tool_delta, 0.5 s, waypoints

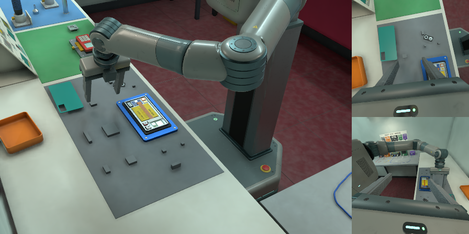R -166 412 1205, 64 37 -68, -77 27 -58, 128. L -195 692 949, -18 92 34, 88 -1 48, 82. Base. Camera 754, 2 63 77, 100 -4 0

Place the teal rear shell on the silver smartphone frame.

R500500500500500500500 L584418547500500502500 B500500500
